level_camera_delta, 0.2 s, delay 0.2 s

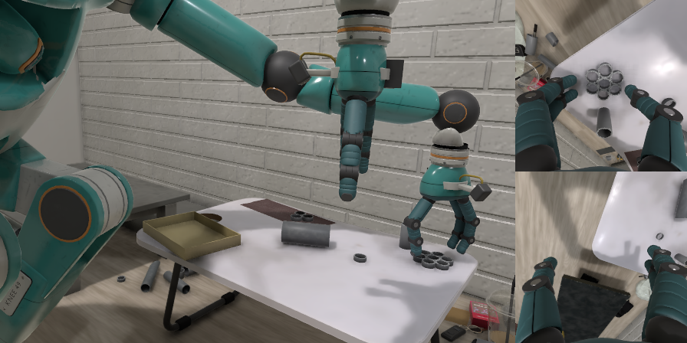R 117 101 474, 0 100 0, 27 0 96, 126, tips 0 -75 146, 12 74 147, -12 74 147. L 327 269 666, 1 100 1, -96 1 -29, 69, tips 0 44 145, 12 -42 146, -12 -42 146. Camera 560, 1 21 98, 100 -3 0

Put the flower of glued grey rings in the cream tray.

L499502500500500501501t500501500i500500500m500500500
